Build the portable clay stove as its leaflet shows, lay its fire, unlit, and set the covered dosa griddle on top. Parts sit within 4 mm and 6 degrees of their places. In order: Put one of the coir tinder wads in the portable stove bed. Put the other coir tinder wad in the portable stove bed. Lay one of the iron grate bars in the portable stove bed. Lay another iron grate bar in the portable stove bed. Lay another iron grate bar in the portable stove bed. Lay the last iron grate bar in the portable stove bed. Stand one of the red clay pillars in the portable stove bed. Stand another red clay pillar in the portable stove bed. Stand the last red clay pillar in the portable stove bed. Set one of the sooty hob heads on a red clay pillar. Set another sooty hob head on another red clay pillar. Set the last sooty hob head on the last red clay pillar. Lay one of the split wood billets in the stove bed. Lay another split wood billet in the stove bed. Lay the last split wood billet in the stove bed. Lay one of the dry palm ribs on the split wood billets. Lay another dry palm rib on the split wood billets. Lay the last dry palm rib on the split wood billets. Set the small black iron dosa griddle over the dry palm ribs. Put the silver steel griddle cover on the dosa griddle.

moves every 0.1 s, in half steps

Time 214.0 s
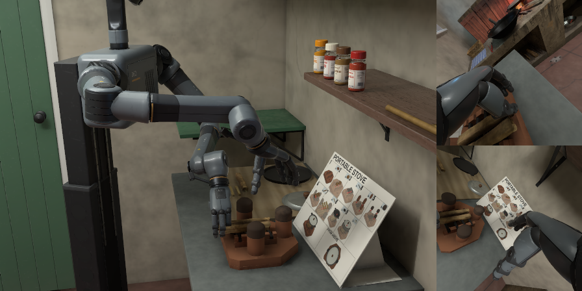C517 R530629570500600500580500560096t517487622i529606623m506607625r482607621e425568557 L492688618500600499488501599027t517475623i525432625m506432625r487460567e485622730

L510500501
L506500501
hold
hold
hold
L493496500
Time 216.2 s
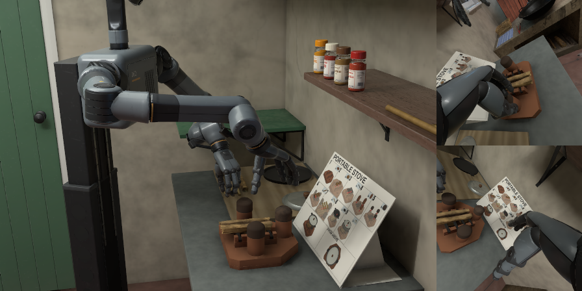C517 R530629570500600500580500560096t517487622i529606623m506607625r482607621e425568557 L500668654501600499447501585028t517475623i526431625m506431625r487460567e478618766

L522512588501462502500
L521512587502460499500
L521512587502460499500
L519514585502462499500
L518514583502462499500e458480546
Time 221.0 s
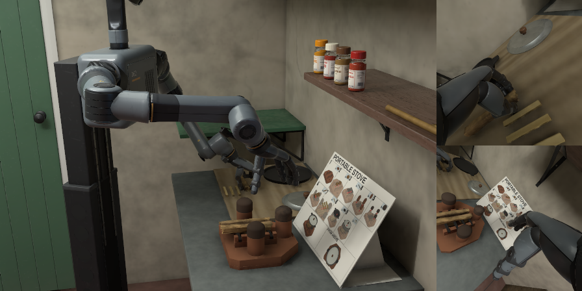C517 R530629570500600500580500560096t517487622i529606623m506607625r482607621e425568557 L521701739500600500401500486023t517473624i525433625m506433625r487460567e442610794

Lt500499500m500505500
Lt500501500i500501500m500503500
Lt501490498i500505499m500504498r500500499
Lt502480494i499509497m500507496r500500497
Lt503473490i499513496m500511495
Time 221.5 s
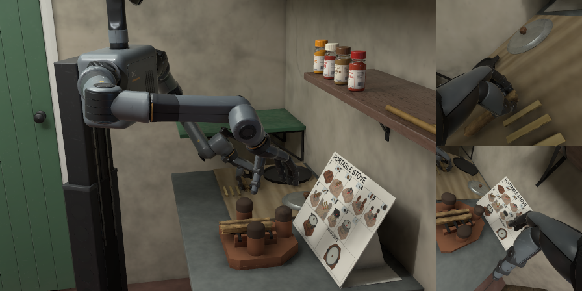C517 R530629570500600500580500560096t517487622i529606623m506607625r482607621e425568557 L521701740500600500401500486017t517470623i525436625m506437624r487460565e442610794

Lm500511495r500500497
Lt503475491i499514496m500512495r500500497
Li499514495r500500497
Lr500500497
hold
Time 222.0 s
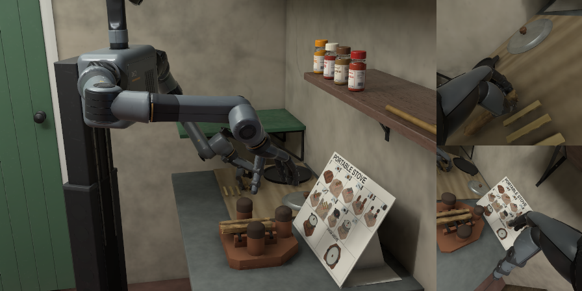C517 R530629570500600500580500560096t517487622i529606623m506607625r482607621e425568557 L521701740500600500401500486016t517469623i525436625m506437624r487460560e442610794

L500490500r500499497
L499470498
L498448489500502500500
L493428471500506500500r500499499e513464520
L487422451500512500500
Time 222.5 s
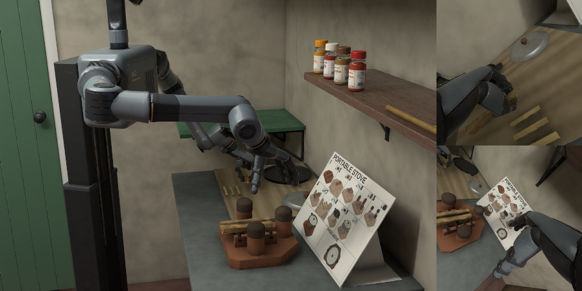C517 R530629570500600500580500560096t517487622i529606623m506607625r482607621e425568557 L520689735501600500401501489016t516469623i525436625m506437625r487458557e443605797

L484428432500518500500
L483440418500524500500
L477450410501530502500
L477460405501532502500e535514484
L478468407500534500500
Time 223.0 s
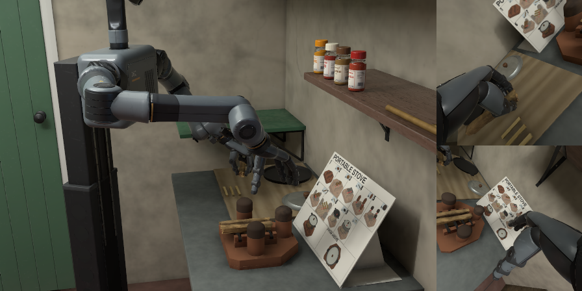C517 R530629570500600500580500560096t517487622i529606623m506607625r482607621e425568557 L515674712501600500401501515016t516469623i525436625m506437625r487458557e450605796

L478472407500536500500
L478476407498536501500
L480480410498536501500
L479484413500536500500e545520466
L479484416500538500500
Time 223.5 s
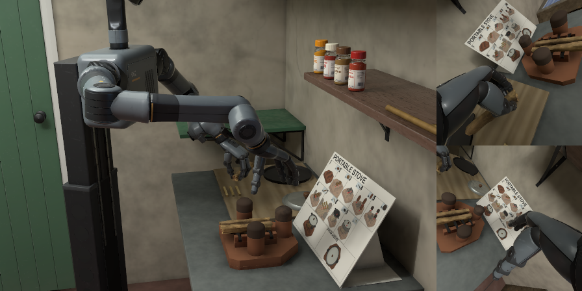C517 R530629570500600500580500560096t517487622i529606623m506607625r482607621e425568557 L509669687501600500412501548016t516469623i525436625m506437625r487458557e460612787

L480484418498536501500
L480484418498536501500
L480484418500536500500
L480484418500536500500
L480486418498536501500
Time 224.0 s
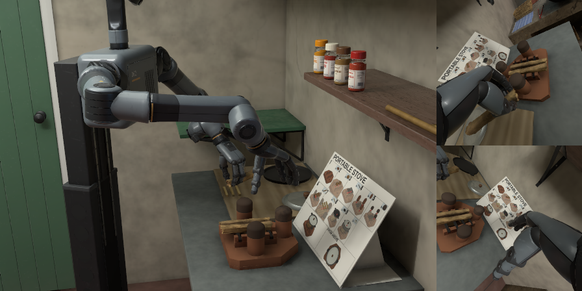C517 R530629570500600500580500560096t517487622i529606623m506607625r482607621e425568557 L503665665501600500434500575016t516469623i525436625m506437625r487458557e473617774

L479486413498536501500
L479486413500536500500e552500433
L479488409500536500500e553496427
L478492404498536501500
L476498401498536501500
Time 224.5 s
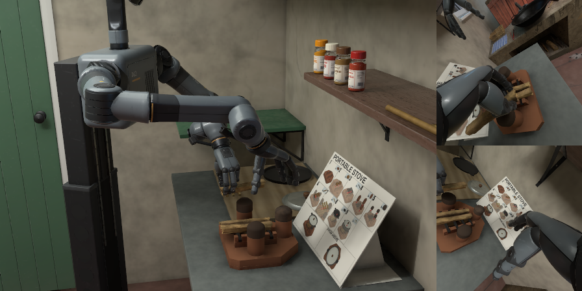C517 R531629570500600500580500560096t517487622i529606623m506607625r482607621e425568557 L498662640500600500463500593016t516469623i525436625m506437625r487458557e486617755

L475506399498534501500
L477522405500528500500
L479540413499524498500
L484554434497518499500
L490560463498510501500
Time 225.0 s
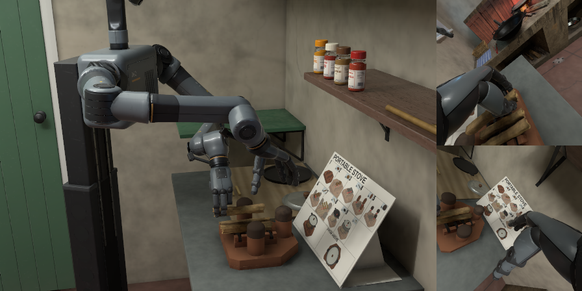C517 R530629569500600500580500560096t517487622i529606623m506607625r482607621e425568557 L493672617500600500486500599016t516469623i525436625m506437625r487458557e490618732

L496554486
L499540498
L500522500
L499510503
hold
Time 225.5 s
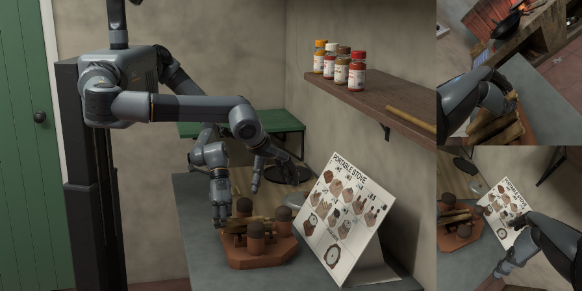C517 R530629570500600500580500560096t517487622i529606623m506607625r482607621e425568557 L492680616500600500486500599016t516469623i525436625m506437625r487458557e487620729

L500500500
hold
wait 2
L501504497499504498500
L501508494499506498500
L501514494
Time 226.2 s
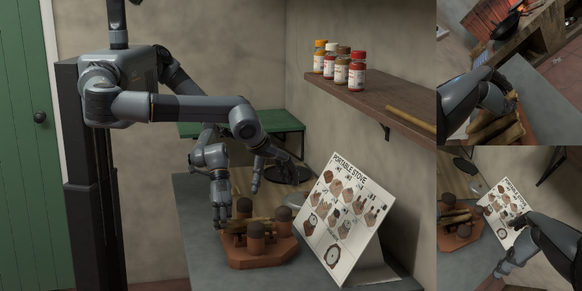C517 R530629570500600500580500560096t517487622i529606623m506607625r482607621e425568557 L492681616500600499488501599016t516469623i525436625m506437625r487458557e488620729

L501516494499504498500
L499518498
L499514503
L500510507
L499508510
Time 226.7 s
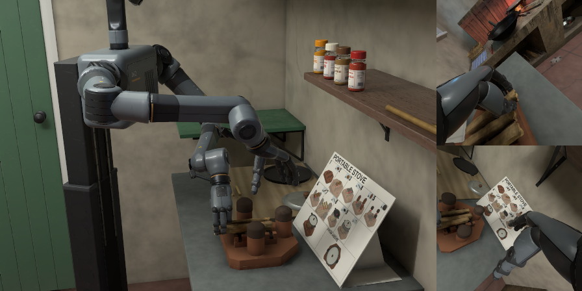C517 R530629570500600500580500560096t517487622i529606623m506607625r482607621e425568557 L493685616501600499490501599016t516469623i525436625m506437625r487458557e487621728

L498510508
L499512503
L500510500
L501506497501500502500
L501504497
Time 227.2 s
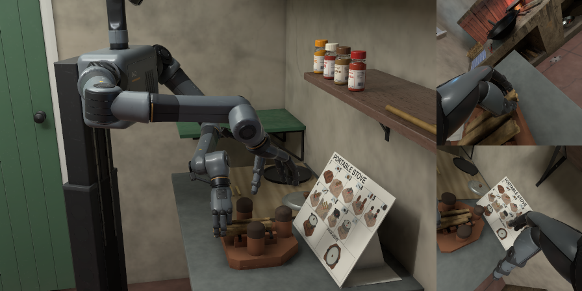C517 R530629570500600500580500560096t517487622i529606623m506607625r482607621e425568557 L492687616501600499490501599016t516469623i525437625m506437625r487458557e486622729

L499502498
hold
hold
L501500502
hold
Lt505475491r500499499
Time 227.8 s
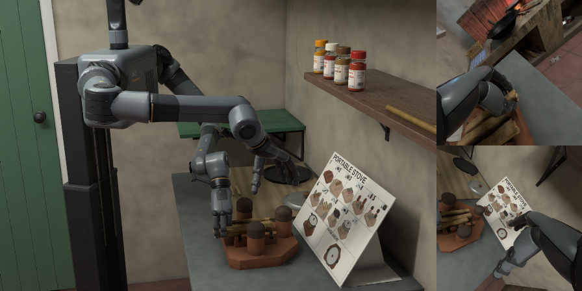C517 R530629570500600500580500560096t517487622i529606623m506607625r482607621e425568557 L492688616500600499490501599016t516469623i525436625m506437625r487458557e486622728

hold
Lt502487496i499507498m500507497
Lt499500500i500501500m500500501r500501501
Lt499501500i500499500m500499500
Lt500501500i500498500m500498500
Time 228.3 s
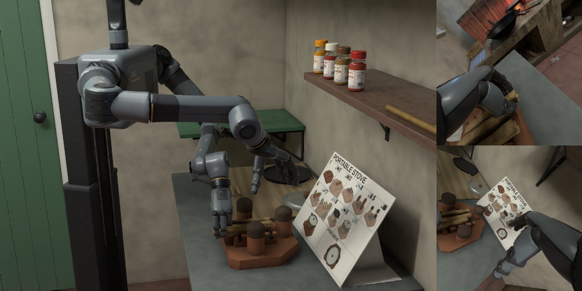C517 R530629570500600500580500560096t517487622i529606623m506607625r482607621e425568557 L493688616500600499490501599020t516472624i525435625m506436625r487458557e486622728

Lt500501500i500498500m500498500
Lt500502500i500497500m500497500
Lt500503500i500497500m500497500
Li500498500r500500501
Lr500501505
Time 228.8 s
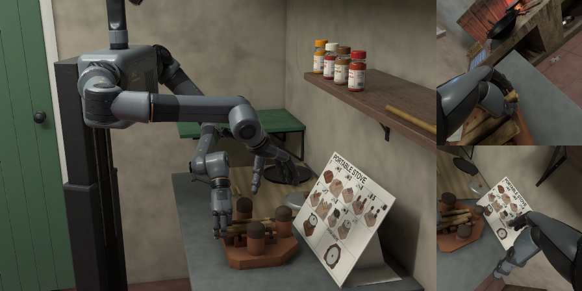C517 R530629570500600500580500560096t517487622i529606623m506607625r482607621e425568557 L493688616500600499490501599027t516475624i525431625m506432625r487458558e486622728

Lr500502506
Lr500501506
Lr500500505
L494500499r500500503
L489500498
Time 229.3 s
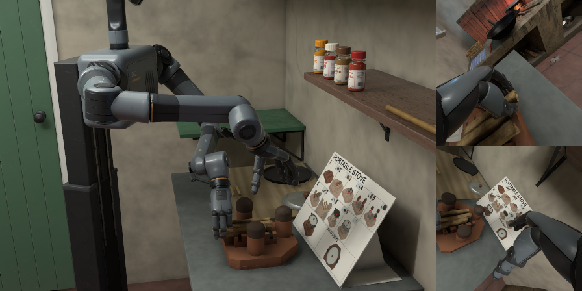C517 R530629570500600500580500560096t517487622i529606623m506607625r482607621e425568557 L492688616500600499490501599027t516475624i525431625m506432625r487460566e486622728

L480500499
L470498498
L468498495e492504495
L474498489
L484498482
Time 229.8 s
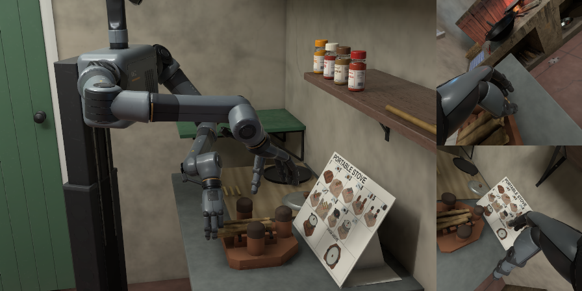C517 R530629570500600500580500560096t517487622i529606623m506607625r482607621e425568557 L485688614500600499490501599027t516475624i525431625m506432625r487460566e484623727

L491500479
L501500480
L508500483
L515500490
L519498500
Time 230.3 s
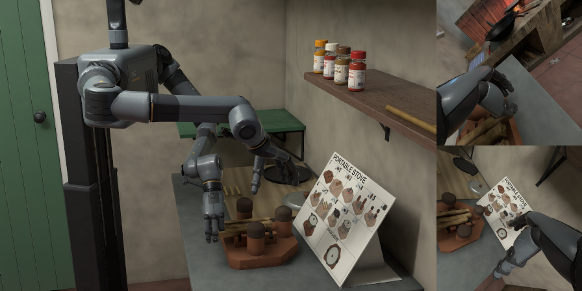C517 R530629570500600500580500560096t517487622i529606623m506607625r482607621e425568557 L487688610500600499490501599027t516475624i525431625m506432625r487460566e483623722

L524498504
L525500505
L524500504
L521500503
L516500502
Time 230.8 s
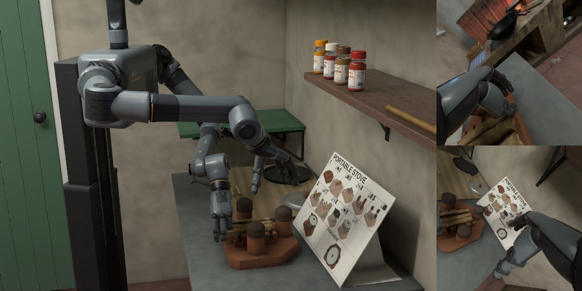C517 R530629570500600500580500560096t517487622i529606623m506607625r482607621e425568557 L492688611500600499490501599027t516475624i525431625m506432625r487460566e486621723

L511500502
L507500503
L504500502
hold
hold
L494498499
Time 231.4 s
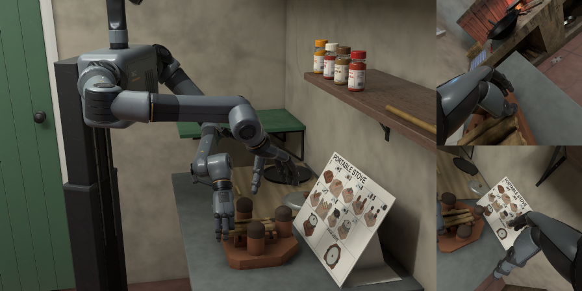C517 R530629570500600500580500560096t517487622i529606623m506607625r482607621e425568557 L494688611500600499490501599027t516475624i525431625m506432625r487460566e486620723

L489494498
L487492499
hold
hold
hold
